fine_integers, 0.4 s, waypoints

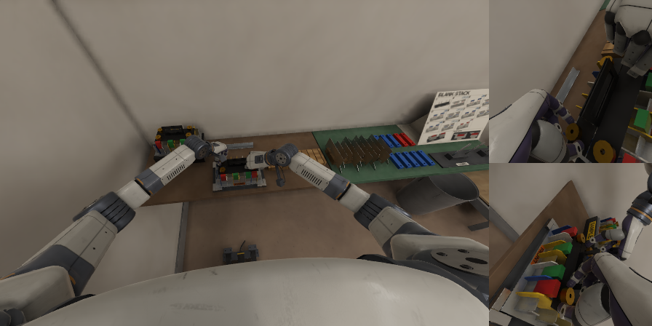R 568 -107 104, 44 -4 -90, 11 99 1, 14, tips 15 28 124, 15 68 125, 7 44 68, -10 40 60, -22 40 54. L 628 43 104, 2 -1 -100, -81 59 -2, 15, tips 15 -26 124, 16 -69 125, 7 -44 69, -9 -40 61, -21 -40 55. Base. Head -7 53. Camera 123 -9 745, 59 -7 -80, -12 -99 0
56811,-10743,10383,1544,26832,-151,1363,1477,2751,12433,1545,6836,12500,659,4393,6815,-988,3958,6017,-2176,3972,5440,62784,4314,10442,-14173,27923,-285,1537,1545,-2596,12440,1559,-6887,12546,677,-4380,6897,-941,-3996,6125,-2149,-3958,5531,0,0,0,-1189,9297

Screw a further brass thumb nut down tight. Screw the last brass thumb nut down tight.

57023,-10936,10418,-8304,25844,2152,1005,1464,3251,12431,1437,6969,12513,659,4393,7416,-988,4058,6618,-2076,3872,5940,62883,4247,10398,-23192,20905,-190,1036,1533,-2972,12438,1531,-6384,12543,580,-4368,7385,-1041,-3996,6580,-2060,-3855,5996,-9,-1,5,-1191,9298
